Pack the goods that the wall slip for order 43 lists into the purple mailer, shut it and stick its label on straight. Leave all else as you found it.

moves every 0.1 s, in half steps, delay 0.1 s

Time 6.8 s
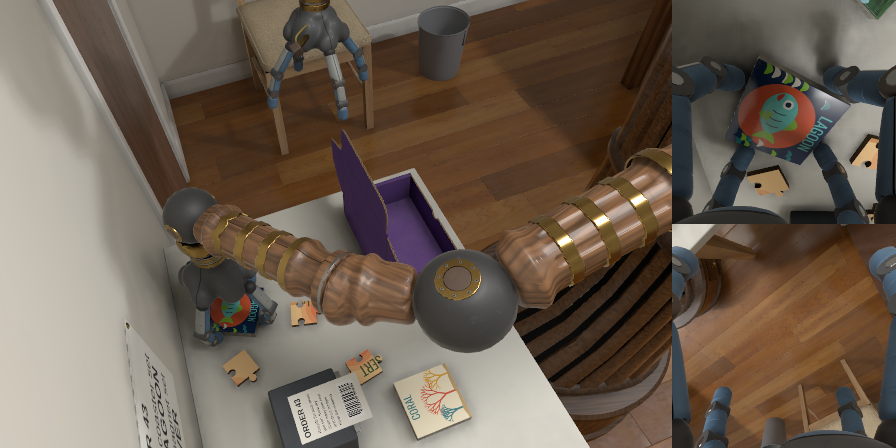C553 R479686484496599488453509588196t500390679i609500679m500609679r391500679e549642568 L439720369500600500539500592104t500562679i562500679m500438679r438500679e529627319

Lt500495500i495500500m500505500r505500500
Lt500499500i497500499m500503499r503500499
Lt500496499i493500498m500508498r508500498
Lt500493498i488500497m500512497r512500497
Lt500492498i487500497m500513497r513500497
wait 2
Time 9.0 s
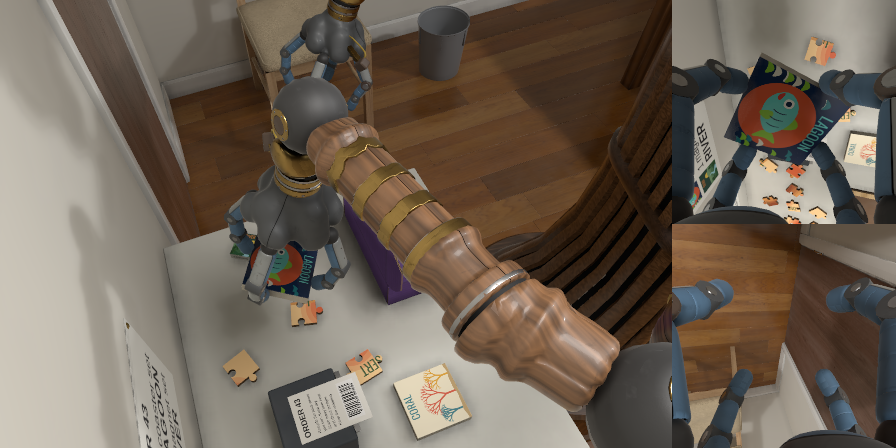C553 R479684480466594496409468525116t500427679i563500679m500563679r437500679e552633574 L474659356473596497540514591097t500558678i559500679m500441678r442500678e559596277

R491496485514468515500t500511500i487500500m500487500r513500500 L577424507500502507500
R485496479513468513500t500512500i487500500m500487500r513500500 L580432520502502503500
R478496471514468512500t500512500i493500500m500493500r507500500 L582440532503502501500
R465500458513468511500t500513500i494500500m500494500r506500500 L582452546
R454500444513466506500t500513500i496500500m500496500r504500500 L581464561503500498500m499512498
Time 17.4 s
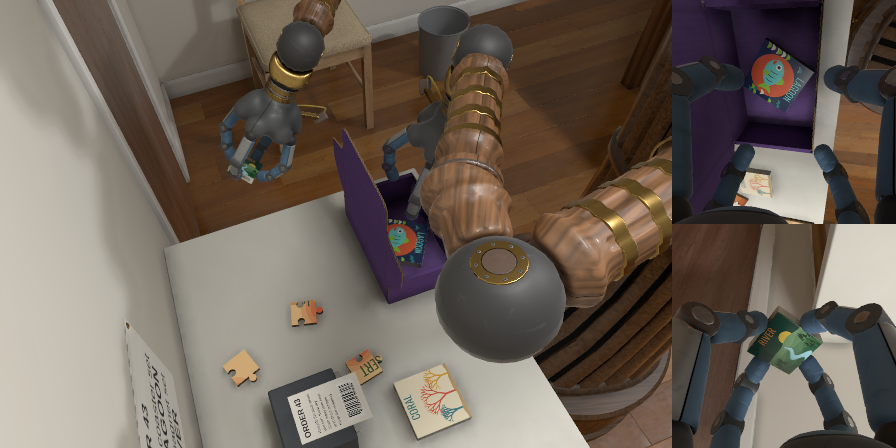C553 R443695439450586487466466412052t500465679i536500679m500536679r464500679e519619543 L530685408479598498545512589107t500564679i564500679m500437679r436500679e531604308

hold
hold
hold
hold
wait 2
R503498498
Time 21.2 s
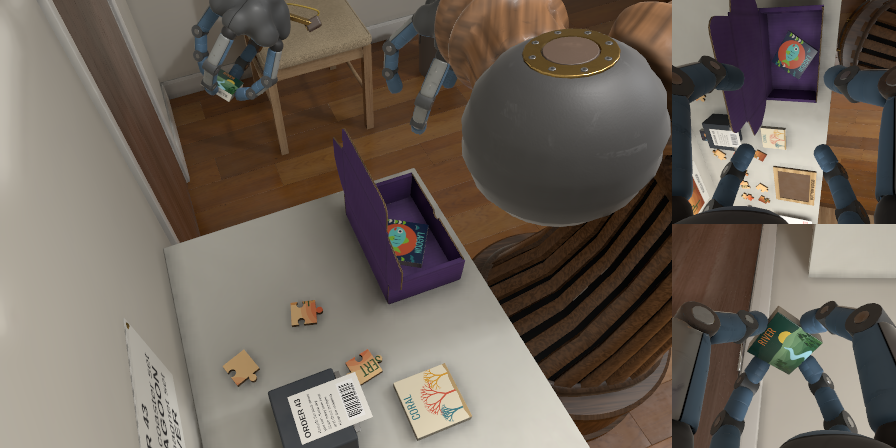C553 R443643440448585486466465413052t500465679i535500679m500536679r464500679e520569545 L530633408479598498545512589107t500564679i564500679m500437679r436500679e531554308

R503466498e498470497 L503466501e502468496
R502464499e498468497 L503464501e501466497
R502466499e498468497 L502466499e502468496
R502472499e500472496 L503474498e502474496
R503482498e499480494 L503484498e502482496
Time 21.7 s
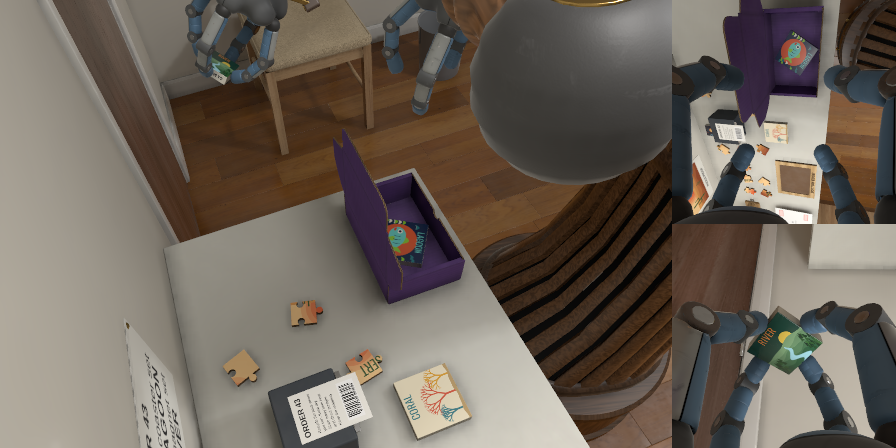C553 R443633440448585486466465413052t500465679i535500679m500536679r464500679e520558545 L530623408479598498545512589107t500564679i564500679m500437679r436500679e531543307

L503492501
hold
hold
hold
hold
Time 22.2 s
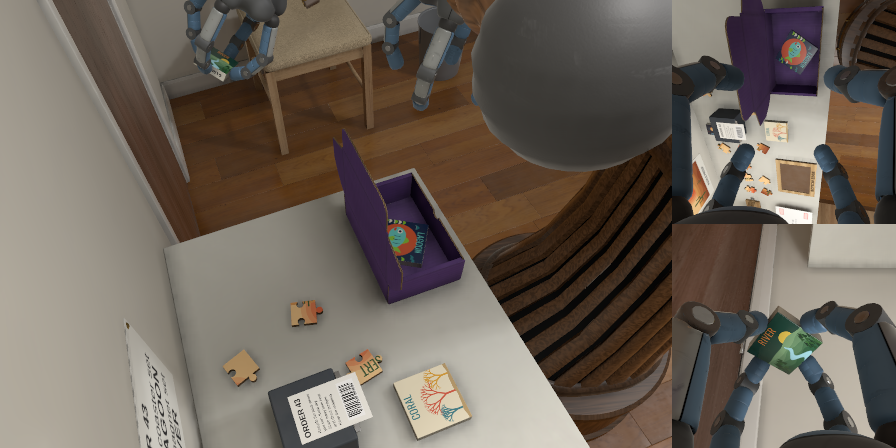C553 R443633440449585486466465413052t500465679i535500679m500536679r464500679e520557545 L530623408480598498545512589107t500564679i564500679m500437679r436500679e531542308

B499499501
R503496501 B493496506
B482490515
B470482525
B461475534
R513490506499500503500 L513494506 B454471539
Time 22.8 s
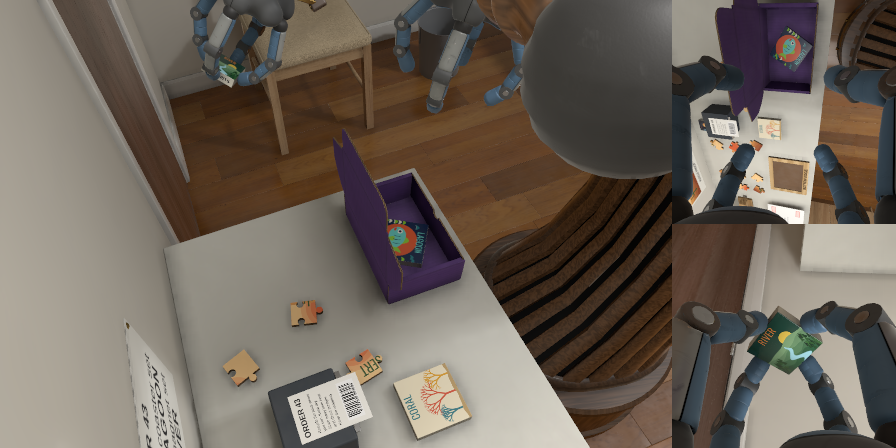C553 R451633435450585483471466411052t500465679i535500679m500536679r464500679e523557545 L539623408480598497540511591107t500564679i564500679m500437679r436500679e551542309

B451469541
B452470541
R495504499 B457473538
B465478531
B476484522
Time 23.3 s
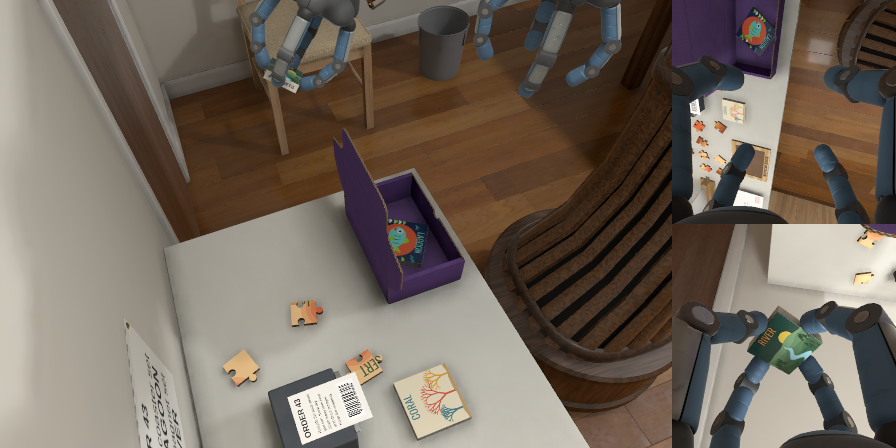C553 R476632427452584476485465408052t500465679i535500679m500536679r464500679e529557545 L567622414480598493526512596107t500564679i564500679m500437679r436500679e592542316

B488492511
hold
hold
hold
hold
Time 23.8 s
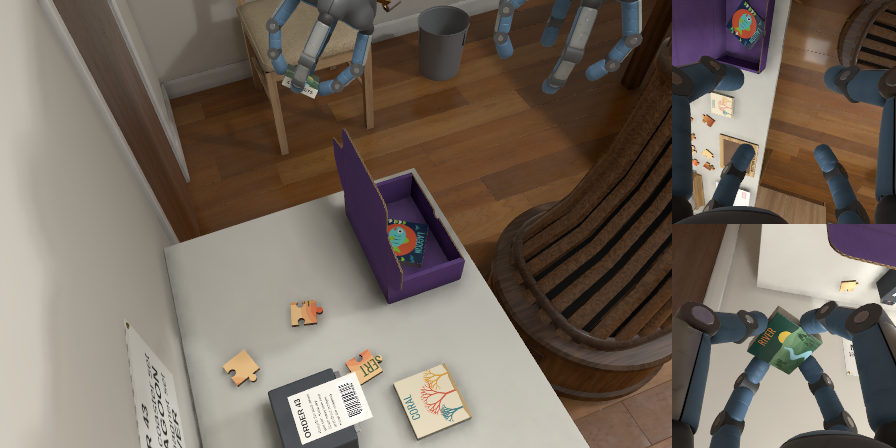C553 R479633425453584474488465407052t500465679i535500679m500536679r464500679e530557545 L570623414481598493523512597107t500564679i564500679m500437679r436500679e597542317

hold
hold
hold
hold
hold
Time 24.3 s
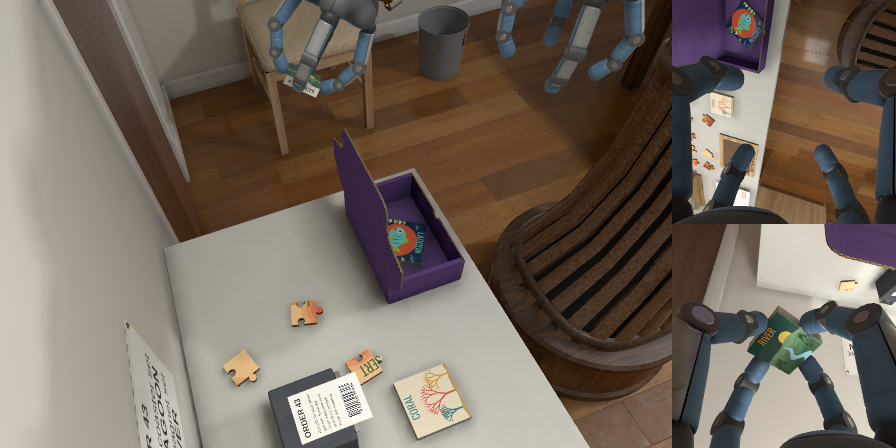C553 R480632426453584474488465407052t500465679i535500679m500536679r464500679e530557545 L572622415480598493523512597107t500564679i564500679m500437679r436500679e597542317

R505500497 L500500496t500499500i499500500m500501500
R525506499499502498500 L494504478508498505500t500494500i494500500m500507500r506500500
R544516499498502497500 L484512458514494508500t500488500i488500500m500512500r512500500
R563526497499504494500t500509496m500488496 L473518437521490511500t500488500i488500500m500513500r512500500e598508427
R573532493498506492500 L465522423524488513500t500488500i488500500m500513500r512500500e624514416
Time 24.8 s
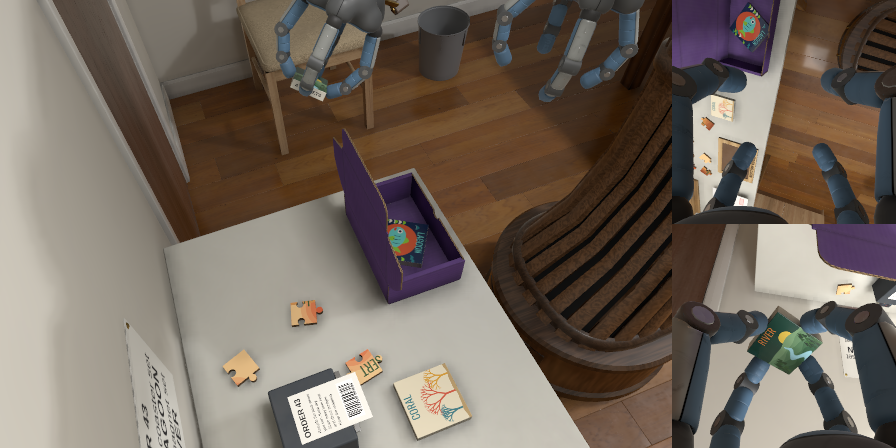C553 R484635425454585474487464408052t500465679i535500679m500536679r464500679e530559546 L569624410478598497521507598096t500558679i559500679m500442679r441500679e604544311

R576540491498506492500 L460524414528488516500t500488500i488500500m500513500r512500500
R576544491499506491500e506538487 L456528412529486517500t500488500i488500500m500513499r512500500
R574550488498506489500e506540482 L452528412529486517500t500487500i488500500m500513499r512500500
R571554485497506490500e509548480 L452530412529484517500t500488500i487500500m500513500r512500500
R564562482498506489500e510552470 L451532415531484516500t500487500i487500500m500512500r512500500
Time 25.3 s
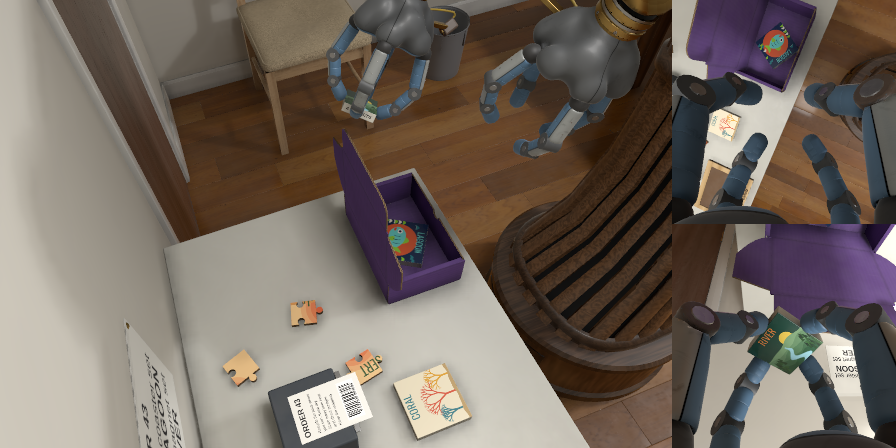C553 R506648422460588474478463410052t500465679i535500679m500536679r464500679e534573543 L555632386463591520508481598053t500536679i539500679m500464679r460500679e648557290

R555568476500506488500e512554465 L448532417531484516500t500488500i487500500m500512500r512500500
R547576474502506487500e509550457 L446532418529482517500t500494500i494500500m500506500r512500500
R540578473505506485500e508546451 L445532421528482518500t500496500i494500500m500505500r506500500
R537580473510506482500e505540439 L446534425526482519500t500498499i498500499m500502499r501500499
R535586472514508477500e504536425 L446536430526480519500t500499500i497500500m500501500r502500500
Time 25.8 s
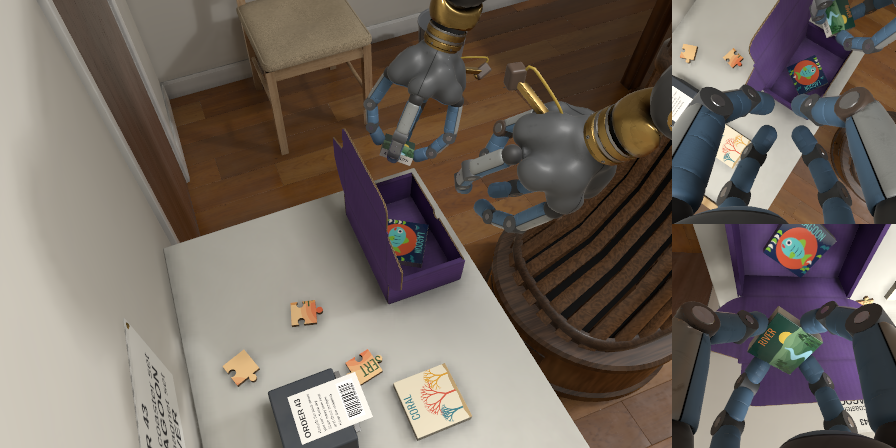C553 R520669415470593479468469411052t500465679i535500679m500537679r464500679e536586530 L539640364446576537498455589028t500524679i525500680m500476679r475500679e669571290

R530586472517508478500e507534419 L445536435526478519500m500501500r502500500
R528582473519506477500e508530416 L443534441526478519500i498500500
R524564481516504481500e509524429 L447532448524478520500
R516544488511504487500e509518450 L451530455521480520500
R510522497505502492500 L461522470515484517500
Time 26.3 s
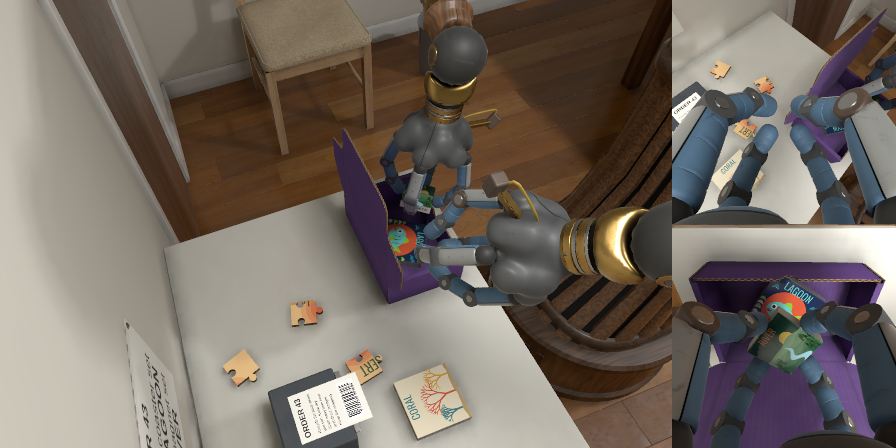C553 R528690408487599494459490409052t500465679i535500679m500537679r464500679e537593513 L524649348429557541492436576026t500523679i523500679m500477679r477500679e674585296

R505506501 L475514482509488511500
L487506494
L496500500501498502500
hold
hold
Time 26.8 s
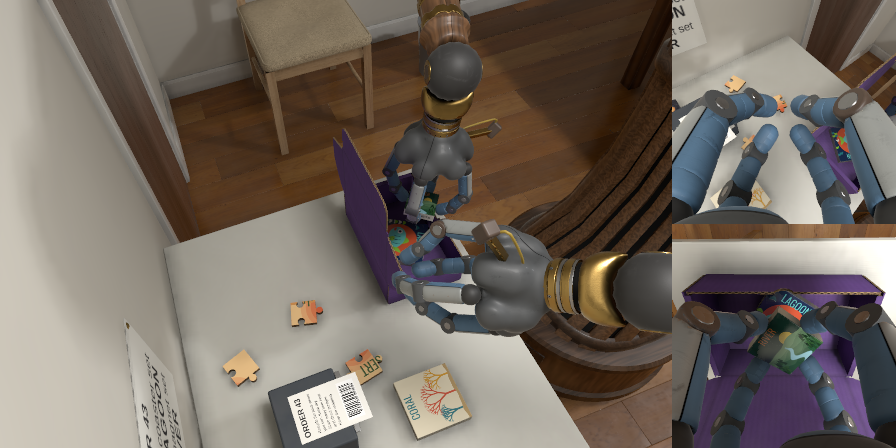C553 R529693407491600497458493410052t500465679i535500679m500537679r464500679e538594510 L517652343421548539491429569026t500523679i523500679m500477679r477500679e674594301

hold
L502498503
R499498505 L503498505
hold
L501496506
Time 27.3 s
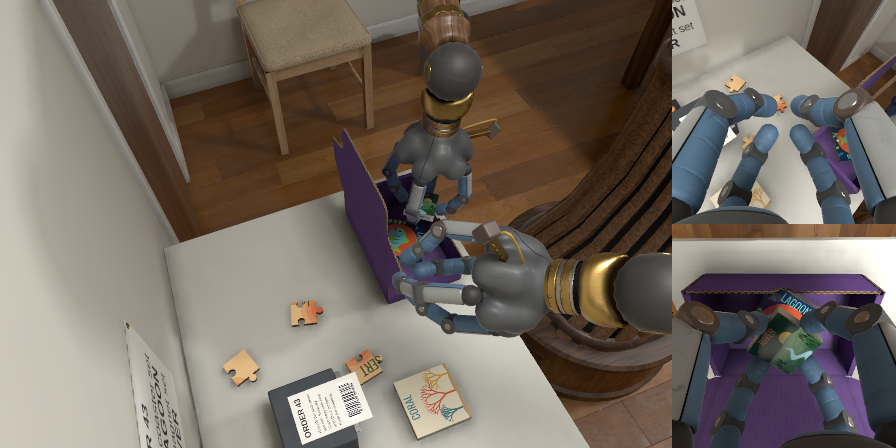C553 R528693407491600497458493410052t500465679i535500679m500537679r464500679e538594511 L517652343421548539491429569026t500523679i523500679m500477679r477500679e674594301

hold
hold
R486510497502500496500 L489506493505494504500
R471524492504500491500 L472516482512488509500
R465538488504502488500 L457526472518484515500
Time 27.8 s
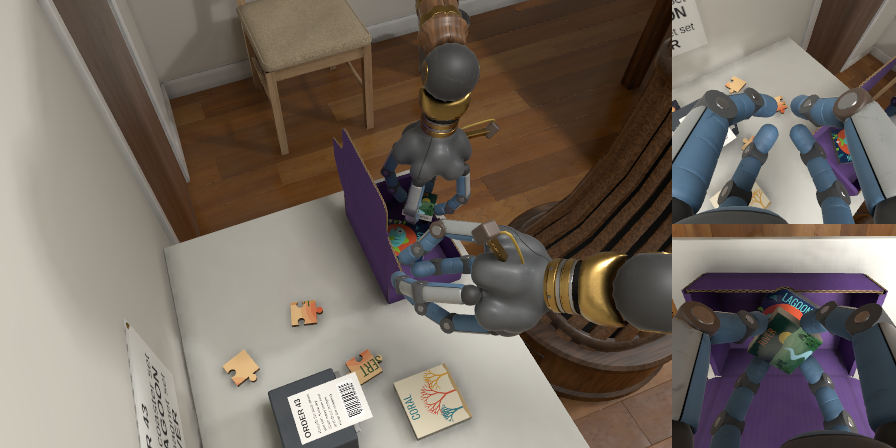C553 R527694407492600497458494410052t500465679i535500679m500537679r464500679e538594509 L516653342420546538491428568026t500523679i523500679m500477679r477500679e674596302

R468548489504502488500 L447530467520480518500e476594573
R480552494 L443532467523478519500e467592581
R490552499 L442532470524476520500e458590593
R497544502498500501500 L447530478521476520500e454588605
R499536503 L451526485519478516500e449578605
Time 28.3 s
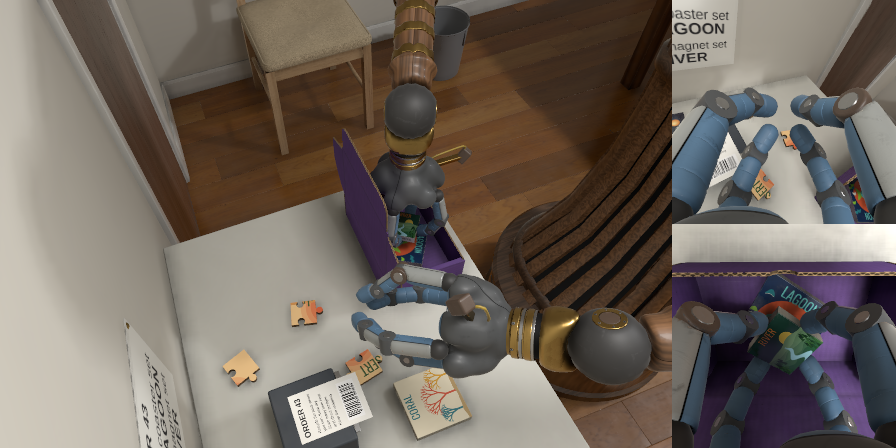C553 R520707404500600501457501410052t500465679i535500679m500537679r464500679e541598500 L501661333408525531493414550026t500523679i523500679m500477679r477500679e668619321

R499530503 L464520491514482512500e456556582
R498522501t500506497i490499496m500490496r509500497 L479514496510486508500e469532554
R501512502t500502499i497500499m500497499r503500499 L491506496
R503502501t500499500i501500500m500501500r499500500 L500500500501496502500
Rt500499500i501500500r499500500
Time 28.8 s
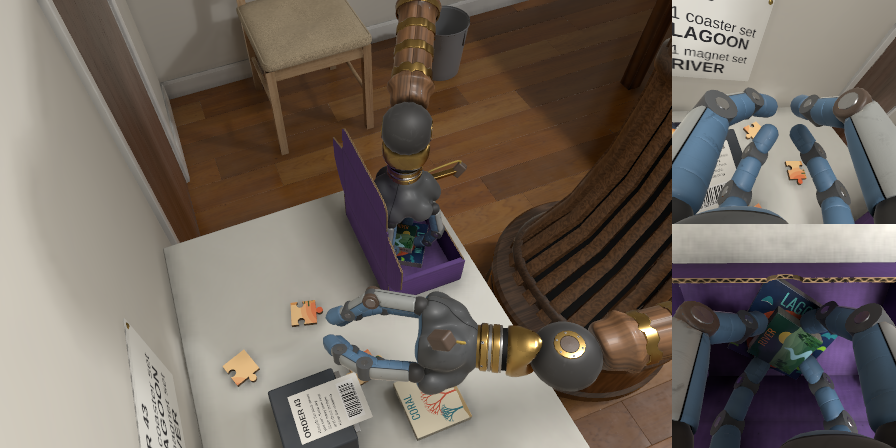C553 R519715404500600500457500410053t500465678i536500679m500537679r464500679e544601497 L492666330403513521495408538026t500523679i523500679m500477679r477500679e660632339

Rt500498500i502500500m500502500r498500500
Rt500498500i502500500m500502500r498500500
Rt500496500i504500500m500504500r496500500
hold
hold
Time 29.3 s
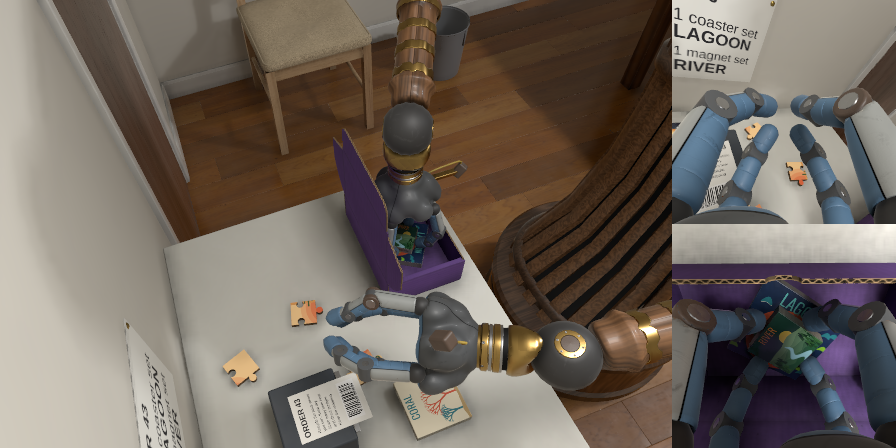C553 R519715404500600500457500410061t500460679i540500679m500541680r460500679e544601497 L492666329403513520495408538026t500523679i523500679m500477679r477500679e660632339

Rm500500499r499500499
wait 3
R502478503 L488502500505494504500
R505456504e485482507 L474508499511488507500
R510440505e480472517 L465514505515484510500
R515430510499498503500t500501500i498500499m500499500 L460516503518480510500e446516558
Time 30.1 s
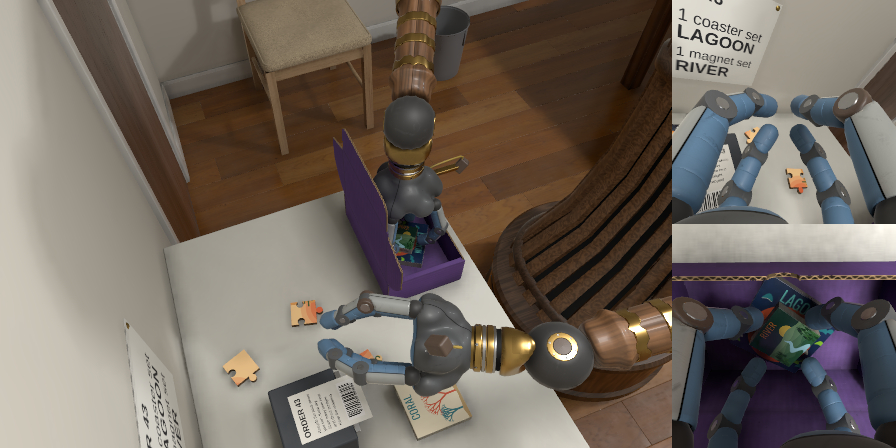C553 R520710404500600500456500410063t500459679i541500679m500541679r458500679e542599499 L489667329402510516496406534026t500523679i523500679m500477679r477500679e656634344

R523428514497496507500t500506500i492500499m500494500r506500500 L464516506519478507500e449512552
R526432519495496510500t500512500i488500500m500488500r511500500 L468510505519478507500e455510553
R529436525493494511500t500512500i489500500m500488500r511500500 L472508508518478506500
R513448529495488508500t500512500i488500500m500488500r512500500 L474504511518478503500
R493462535496480500500t500505500i495500500m500495500r511500500 L474500511518478503500
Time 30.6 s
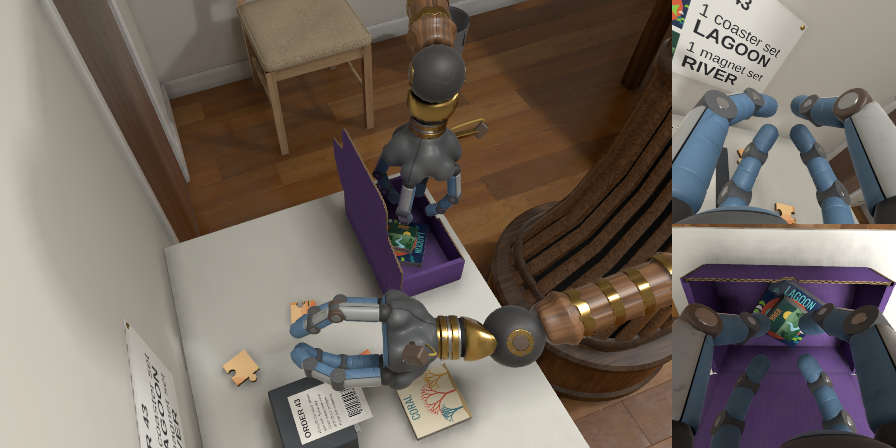C553 R526690409491599495461492408040t500471679i530500679m500530679r468500679e537592514 L478671329400501497498401515026t500523679i523500679m500477679r477500679e643638361

R482468539495476499500t500505500i495500500m500494500r505500500 L476498510520478502500
R478468541493474500500t500501499i499500499m500498499r501500499 L479492508524478497500
R479466543493474500500t500504498i494500497m500494497r504500497e491468555 L484486508526478493500
R478462544493472500500t500501499i498500499m500498499r501500499 L491480505526478489500
R476460545493470500500t500503499i495500498m500495498r505500498 L498474501527480486500
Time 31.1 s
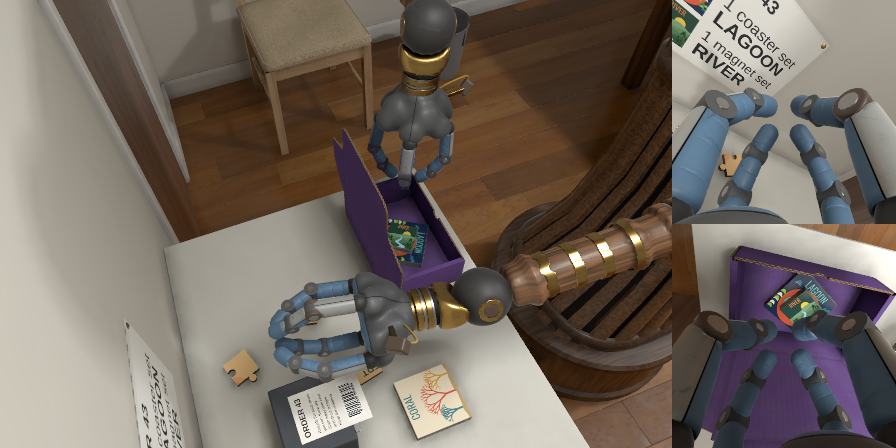C553 R521682418492599488481487403027t500477678i524500678m500524678r475500678e535586527 L472670330402505481496400495026t500523679i523500679m500477679r477500679e639640371

R476460545493470500500t500505498i493500497m500492497r508500497 L503472498529482482500
R473460544493470500500t500506498i491500496m500490496r510500496 L509474499530484480500
R474460542491470501500t500505498m500493497 L513478502528486481500
R472460538489470502500t500495503i506500504m500507504r494500504e502464550 L518480506528490481500
R471460536490470503500 L521482508529492478500
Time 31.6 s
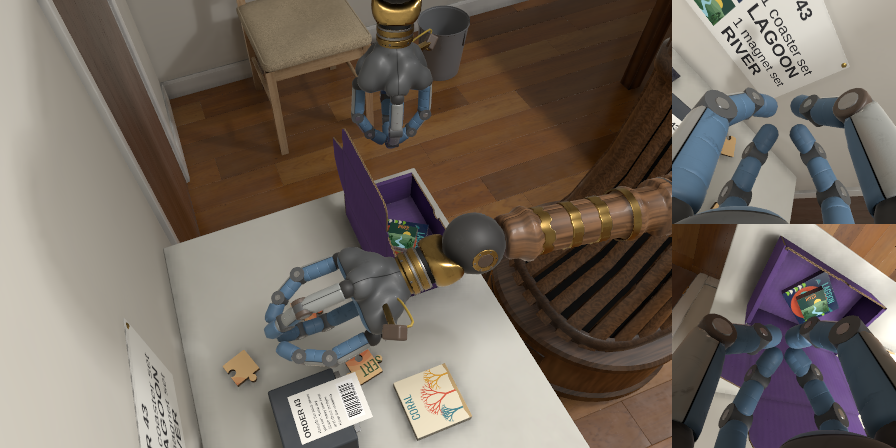C553 R514671430496598479510479403010t500484675i514500674m500514674r486500674e535577545 L473665330409528470483407467026t500523679i523500679m500477679r477500679e639641375

R470460535490470503500 L524484509529492478500
R471464529490472503500 L528490511529494478500
R470468523491472505500 L533492515530494477500
R470478516490470506500 L535494516531496479500
R472488512490470506500 L535498516531496479500
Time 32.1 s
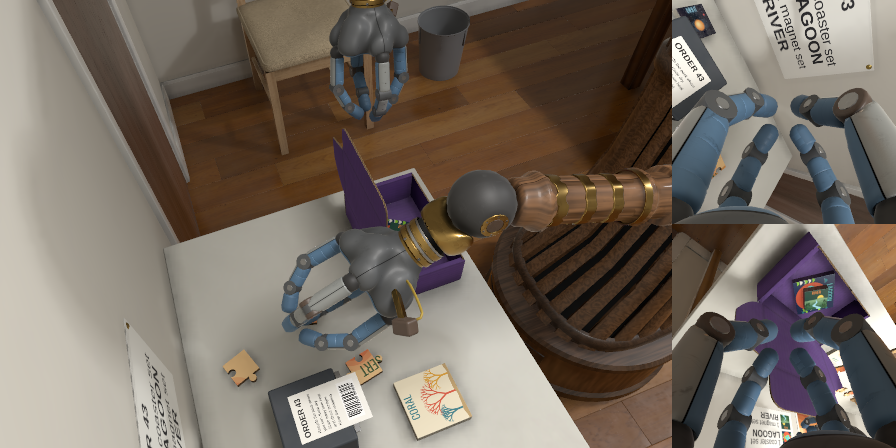C553 R505661439500595469538471412026t500477679i522500679m500522679r478500679e537569557 L480662334419554475468425442026t500523679i523500679m500477679r477500679e638640373

R473498509488470507500 L536500518530498477500
R474504507489470509500 L537500522530498477500
R475510501487470510500e505518497 L538502521531498479500
R475516497486468511500e505522492 L540504520531498479500
R476522496486468511500 L541506522530498477500
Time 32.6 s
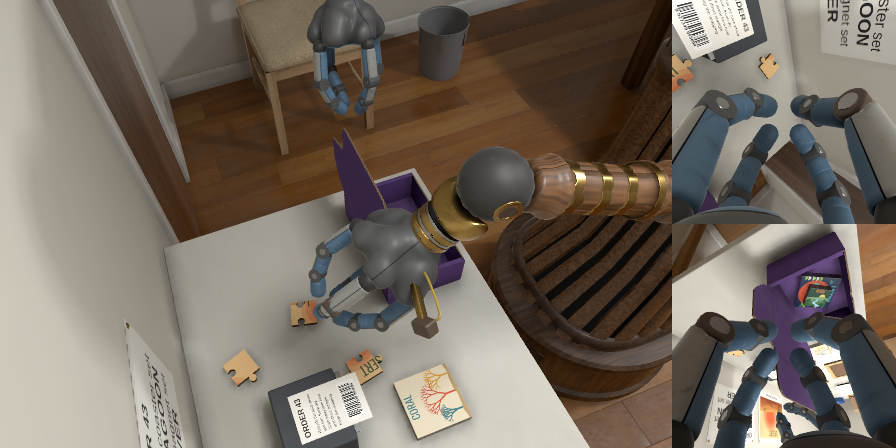C553 R496662441505591458566466433026t500477679i522500679m500523679r478500679e540572560 L491663341434575494457456421026t500523679i523500679m500477679r477500679e636638370

R478524495487468513500 L541506522530500477500
R479524496487470513500 L541506522531500479500
R481522495487474513500 L541508522531500479500
R486516497490480511500 L542510524532500476500
R492510498494486506500 L542508524532500476500
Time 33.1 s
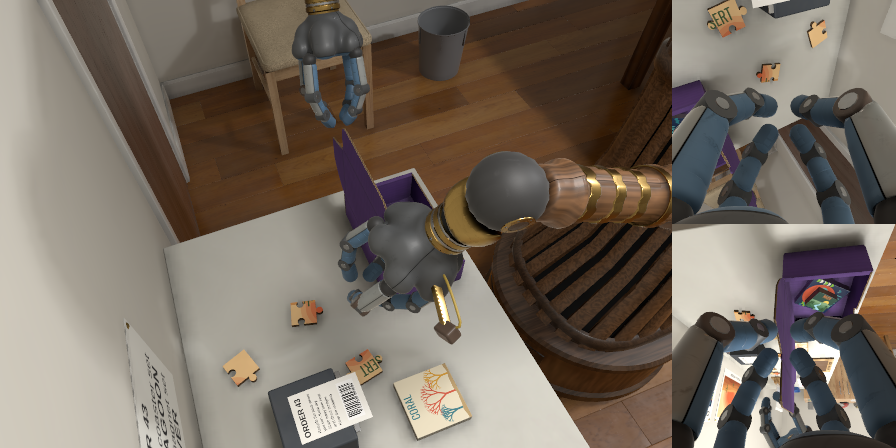C553 R490668439508586450584467457026t500477679i522500679m500523679r478500679e543580558 L502666348449585515452486413026t500523679i523500679m500477679r477500679e634636368

R496504498498494504500 L542508524530500477500
L542510524530500477500
L538510521527500479500
R504496500 L535510519524500481500
L524508513517500485500
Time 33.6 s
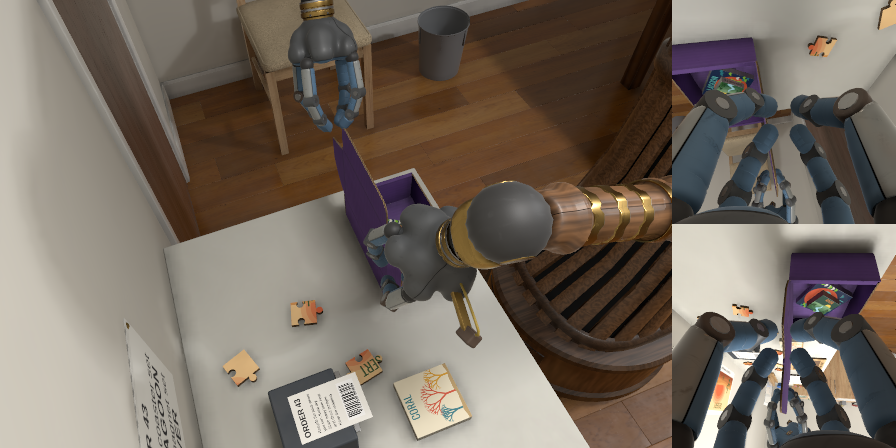C553 R488670439509585448588469463026t500477679i522500679m500523679r478500679e543582557 L515668357469586540453523415026t500523679i523500679m500477679r477500679e631634365

L513504506511500491500
L507500503
hold
hold
hold
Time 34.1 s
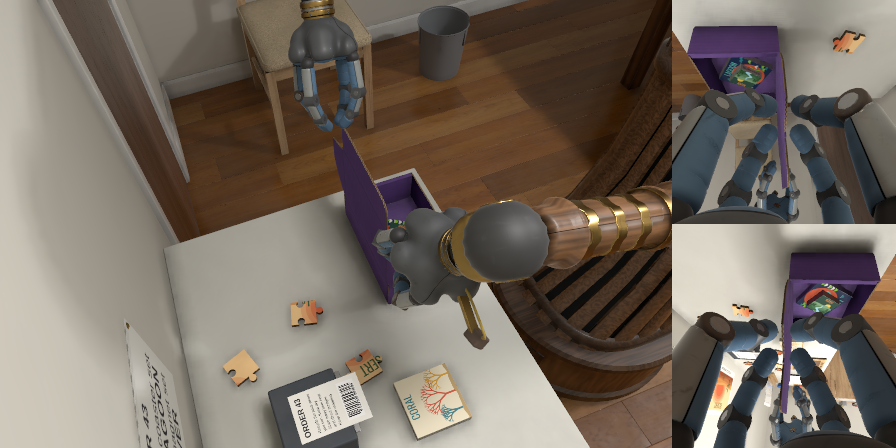C553 R488669439508585448587469463026t500477679i522500679m500523679r478500679e543582557 L517669359474585546455532417026t500523679i523500679m500477679r477500679e630634364

hold
L503500498
R505498497 L504500495
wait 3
R503498498 L502498499
Re508528490
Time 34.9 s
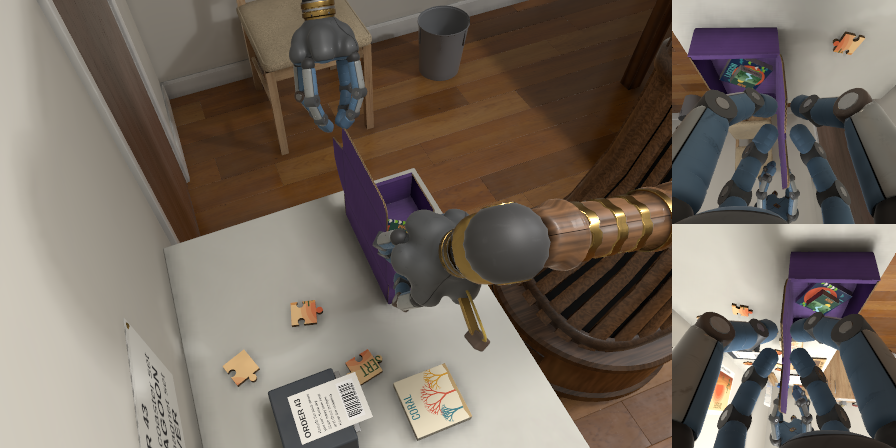C553 R489669439508585448587469463026t500477679i522500679m500523679r478500679e543582557 L517669358474585546455532417026t500523679i523500679m500477679r477500679e630634364

Re521552488
Re526558484
Re525556480
Re526554477
Re524552474
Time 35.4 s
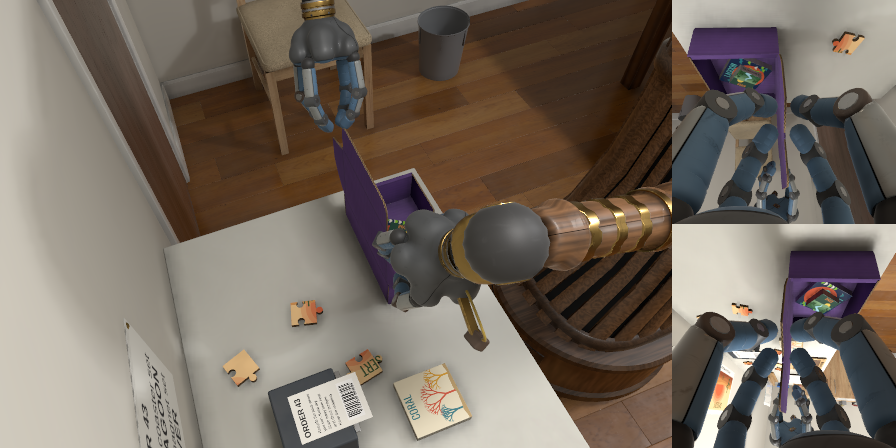C553 R489669439509585448587468463026t500477679i522500679m500523679r478500679e549594555 L517669358474585546455532416026t500523679i523500679m500477679r477500679e630634364

Re525552471
Re525550468
Re524546467
Re523544465
Re522542463
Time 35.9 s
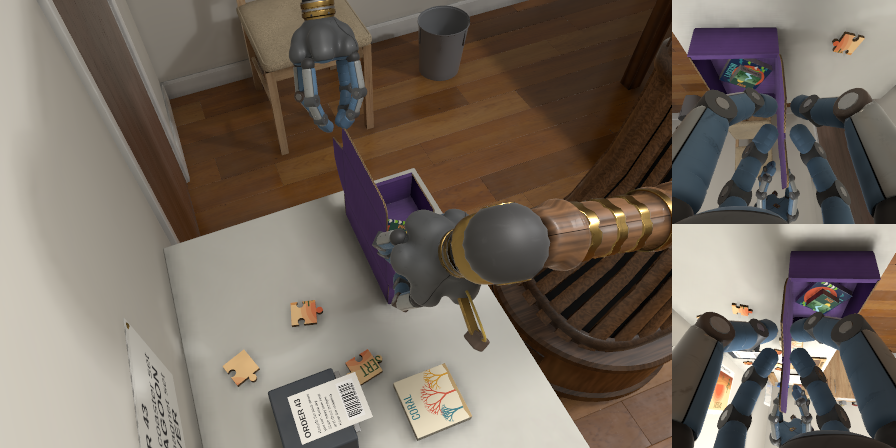C553 R489669439509585448587468463026t500477679i522500679m500523679r478500679e559611548 L517669358474585546455532416026t500523679i523500679m500477679r477500679e630634364

R502498499e521538462
Re520534460
Re518532461
Re512524469
hold
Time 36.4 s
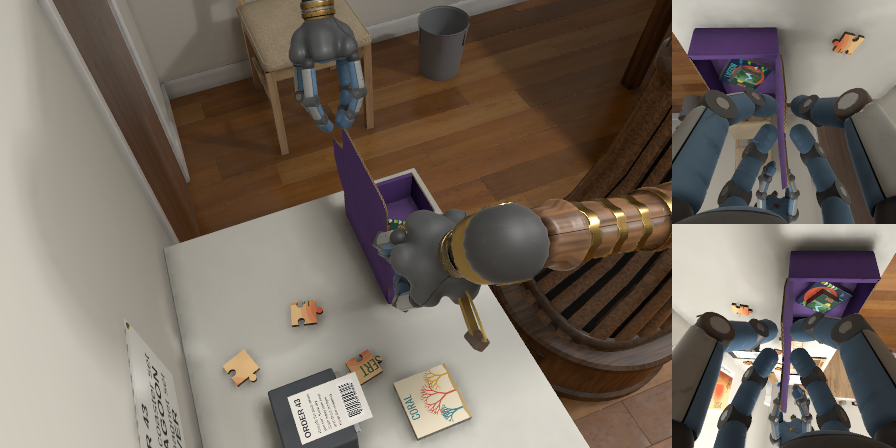C553 R489669439509585448587468463026t500477679i522500679m500523679r478500679e565619540 L517669358474585546455532416026t500523679i523500679m500477679r477500679e630634364

R503498501
hold
hold
hold
R505514490 L498516508
R506532480 L493532519
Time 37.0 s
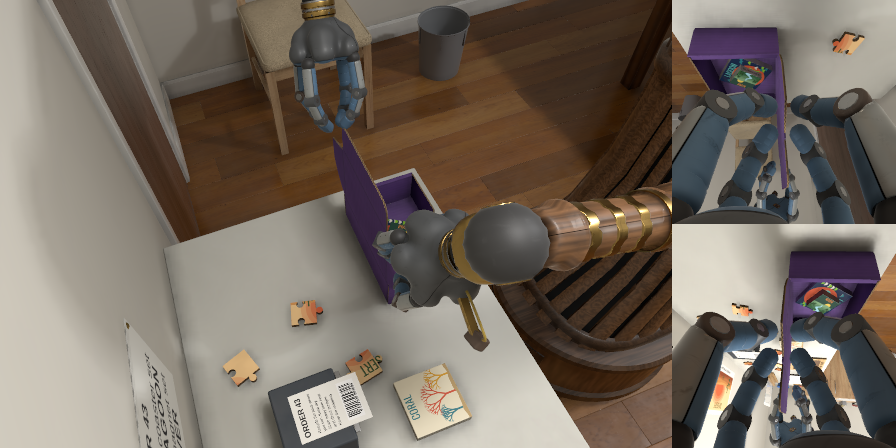C553 R489670439508585448587469463026t500477679i522500679m500523679r478500679e566621538 L517670358474585546455531416026t500523679i523500679m500477679r477500679e630634364

R506538475 L491538524
R506534475500500500500 L489534521500498500500
R507526481501504497500 L493528516501494497500
R507520489501512495500 L498520513502488496500
R508510493501522490500 L502510508505478492500
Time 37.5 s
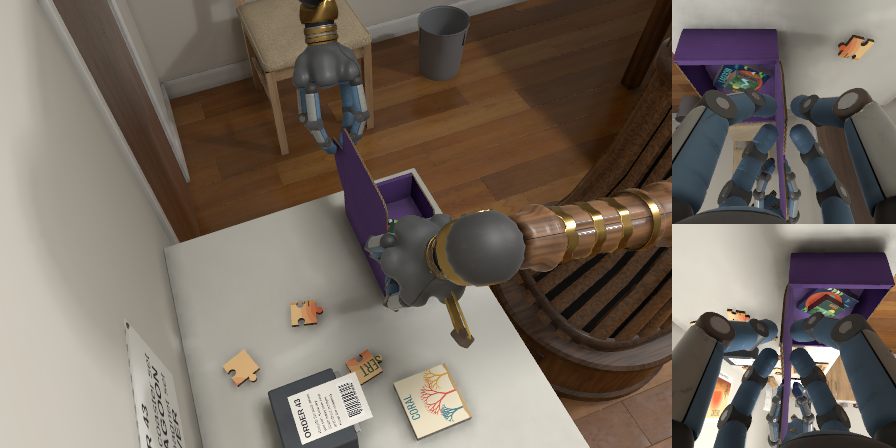C553 R490679433509585448586467461026t500477679i522500679m500523679r478500679e567623534 L514679363474585546458533415026t500523679i523500679m500477679r477500679e630635367

R508504498502530487500 L506504506507470489500
R507500500501534486500 L506502506509466488500
R509502499499534487500 L508502505510466489500
R512502500498536489500 L509500504508466493500
R514500501499536494500 L511500507506464494500
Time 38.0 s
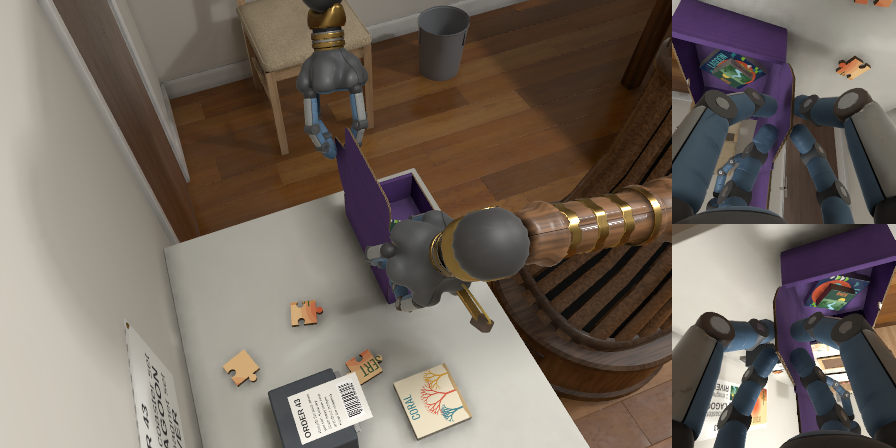C553 R491681432504584446566457438026t500477679i522500679m500523679r478500679e574629532 L515681365469584544488543410026t500523679i523500679m500477679r477500679e635638371

R517498501499536494500 L513500511505464497500
R519498500499536494500m499500500 L513500511506464499500t500499499
R518500499497536495500m498500500 L514500512506464499500
R519500496495538496500 L512500512506462499500
R519500493495538496500t500502499m496500500e551526481 L510500513506462499500t500498499
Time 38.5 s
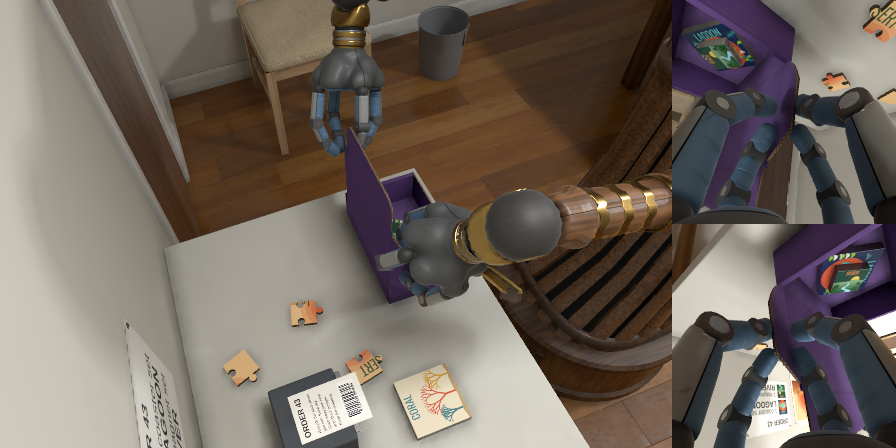C553 R494681432491583445541453422027t500476679i522500679m502523679r478500679e586636530 L518681367459583537517547413027t500524679i523500679m502477679r477500679e643642378

R517500494497536495500 L511500514507464500500m497500499
R519500493497536495500 L510500517505464501500m496500499
R518500491495538496500t500503499m496500500 L508500516505464501500t500497499
R517500490495538496500 L506498517507464500500m497500500
R517500490496536498500t500503499 L506500517507462500500
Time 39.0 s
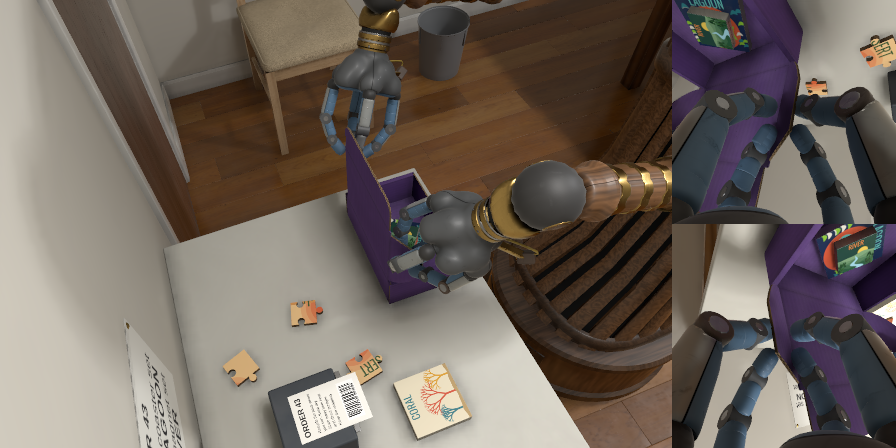C553 R498681431475582448509448415027t500476679i522500679m501523679r478500679e602644522 L519681370448582525546551427027t500523679i523500679m500477678r477500679e653646386

R516500488495536499500 L504500519505462501500
R515500486495536499500t500503498 L504500519505464501500
R515500486495536499500 L503500517507464503500
R513500487495532499500 L500498516505468504500
R509498492497520499500t500502499 L500498512502480503500
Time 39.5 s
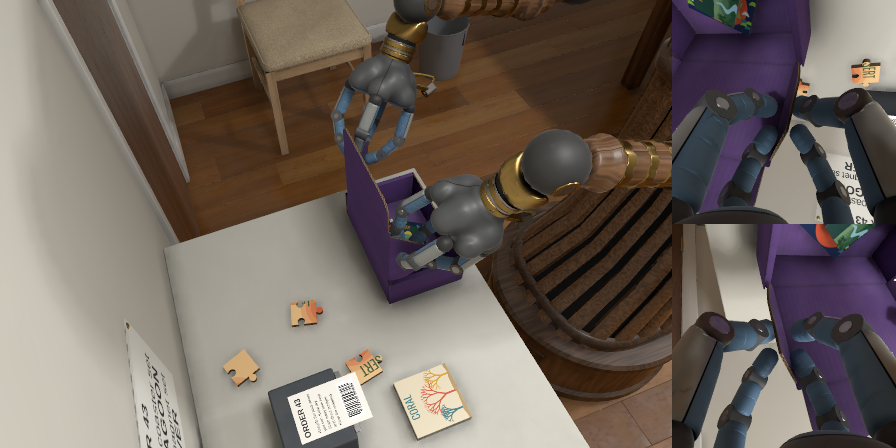C553 R501681428459580456476444421026t500478678i522500679m498523679r478500679e618648510 L520681373441580508569556454026t500522679i523500679m499477679r477500679e661648392

Rm500500499 Lm500501500
R502500499m501500499e500500493 L499500503500500500500
Re501500490
Rt500501500m501499500 Lt500499500
Lm500501500
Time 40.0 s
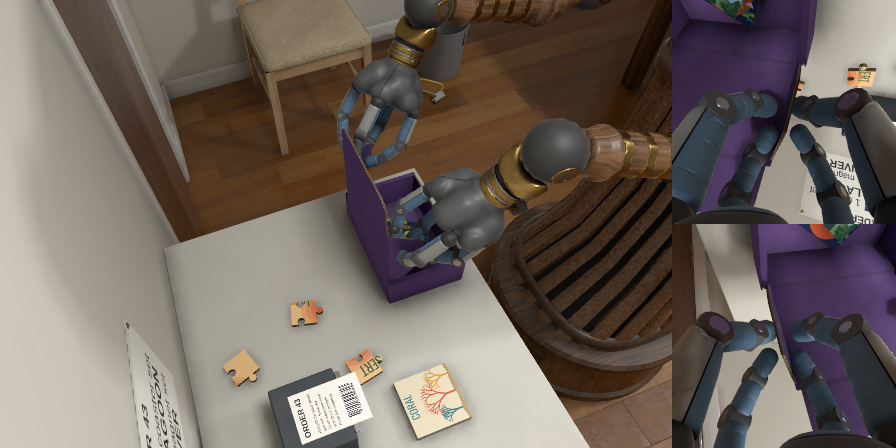C553 R501681428457580458472444422026t500478678i522500679m499523678r478500679e620648508 L520681374440580505571556458025t500522678i523500679m499477679r477500679e662648393

Rm501500501e499500494 Lm501501500
hold
hold
Lt500500499
Lt500501500
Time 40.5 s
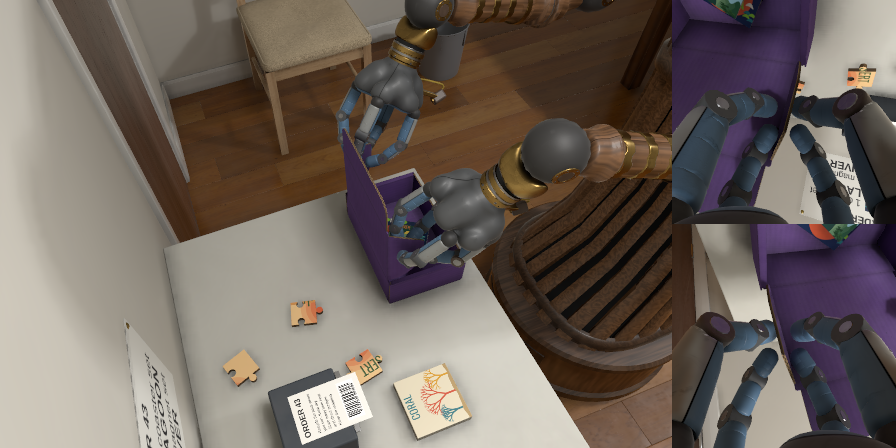C553 R501681428457580458472444422026t500478679i522500679m500523679r478500679e621648507 L520681374440580506571556458025t500522679i523500679m500478679r477500679e662648393

Re500498493
Rt500500501
hold
hold
Rt500500499
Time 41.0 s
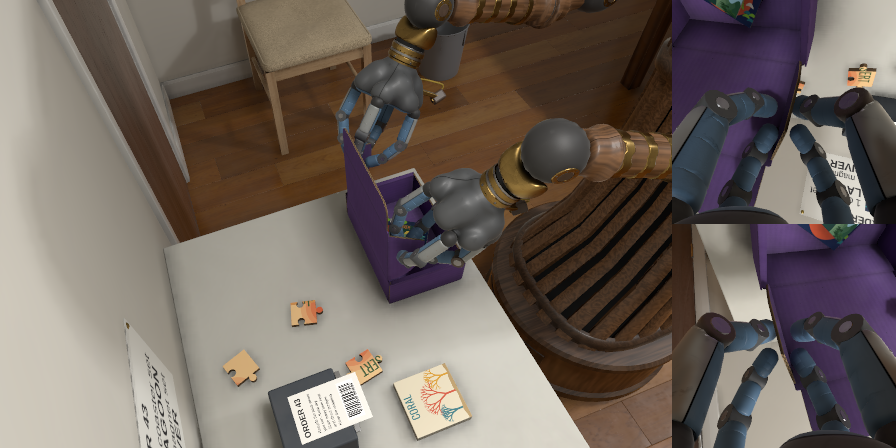C553 R501681428457580458472444422026t500477680i522500679m500523679r478500679e621648506 L520681374440580506571556458026t500523679i523500679m500478679r477500679e662648393

hold
Re500500493 Lt500499500
hold
hold
hold
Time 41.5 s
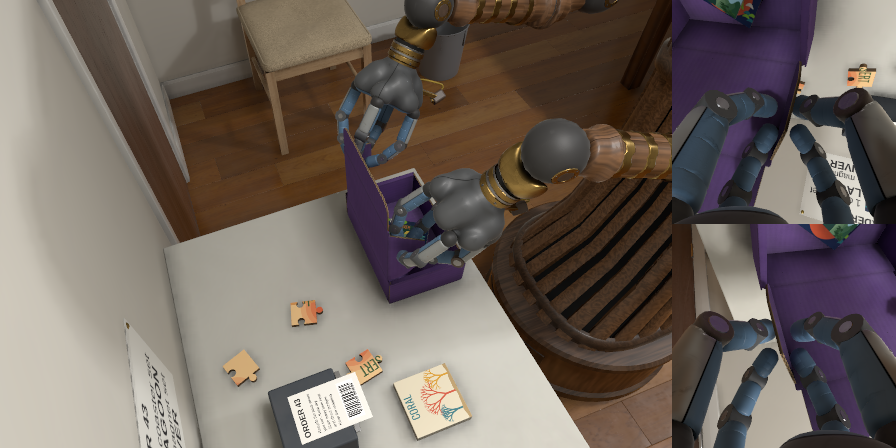C553 R501681428457580458472444422027t500477679i522500679m500523679r478500679e622648505 L520681374440580506571556458025t500523679i523500679m500478679r477500679e662648393

hold
Rt500501500
hold
Re499500491
R503498498t500503500i498500500m500497500r502500500 L502498503t500497500i497500500m500503500r502500500
R509498492501506502500t500505500i495500500m500494500r505500500 L503498510497494499500t500495500i494500500m500505500r505500500
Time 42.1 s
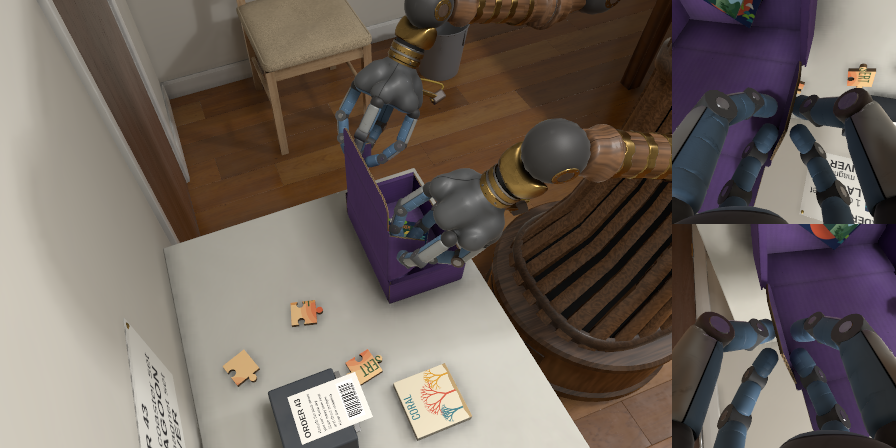C553 R501681428457580458472444422027t500477679i522500679m500523679r478500679e622648505 L520681374440580506571556458025t500523679i523500679m500478679r477500679e662648393

R514496489504512502500t500506500 L506496517496488500500t500494500m500506500
R519494489505512504500t500501499i495500500m500494499r505500500 L506494522496488500500i494500500m500506500r506500500
R517492490505510504500i495500500m500494499r505500500 L505494520495490499500t500499499i494500500m500506500r506500500
R511492491502506503500i495500500m500494500r505500500 L503494512496494500500i494500500m500506500r506500500
R505496497i494500500m500495500r500501500 L503496505i493500499m500506499r501500499
